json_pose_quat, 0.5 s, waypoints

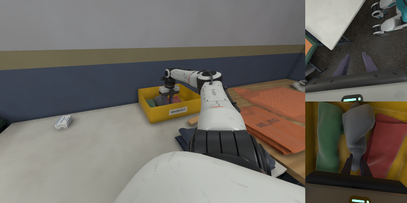R 298 -773 22, 4 -4 -100, -72 -69 0, 26. L 365 315 221, 15 -10 -98, -99 -1 -15, 51. Base. Head -66 29. Camera 107 -83 460, 36 -80 -48, -91 -41 0
{"right": {"position": [0.298, -0.773, 0.022], "rotation": [0.010, 0.919, -0.393, 0.024], "gripper": 0.026}, "left": {"position": [0.365, 0.315, 0.221], "rotation": [0.017, -0.704, 0.704, -0.089], "gripper": 0.051}, "base": [0.000, 0.000, 0.000], "head": [-1.150, 0.499]}

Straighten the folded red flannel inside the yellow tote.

{"right": {"position": [0.285, -0.759, 0.025], "rotation": [0.008, 0.920, -0.392, 0.012], "gripper": 0.024}}
